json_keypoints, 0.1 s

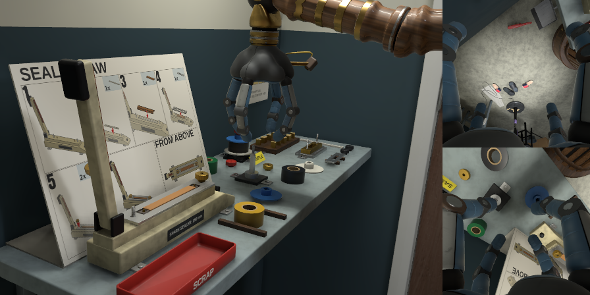R 480 -279 137, 0 -1 -100, 28 96 -1, 84, tips 0 -56 179, 46 0 179, 0 47 179, -44 0 179. L 679 409 285, 0 0 -100, 0 -100 0, 195, tips 0 110 179, 110 0 179, 0 -110 179, -110 0 179. Base. Camera 270 694 365, 28 -92 -26, -95 -30 5
{"right": {"points": [480.2, -278.1, 257.4, 465.5, -328.6, 137.8, 494.2, -229.2, 137.1], "thumb": [0.0, -56.5, 179.2], "index": [46.4, 0.1, 179.5], "middle": [0.0, 46.7, 179.5], "ring": [-43.7, 0.4, 179.1]}, "left": {"points": [678.8, 408.5, 404.6, 678.5, 300.8, 284.6, 678.6, 516.2, 284.5], "thumb": [0.0, 109.7, 178.9], "index": [109.8, 0.0, 178.8], "middle": [0.0, -109.8, 178.8], "ring": [-109.8, 0.0, 178.8]}, "base": [0.0, 0.0, 0.000]}

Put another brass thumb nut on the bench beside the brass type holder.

{"right": {"points": [492.8, -241.9, 257.2, 487.6, -281.1, 137.1, 498.5, -202.1, 137.3], "thumb": [0.0, -43.3, 179.2], "index": [32.8, 0.1, 179.5], "middle": [0.0, 33.1, 179.5], "ring": [-31.2, 0.4, 179.1]}, "left": {"points": [679.0, 408.6, 404.4, 678.7, 300.9, 284.3, 678.8, 516.3, 284.5]}, "base": [-0.2, 0.1, 0.000]}
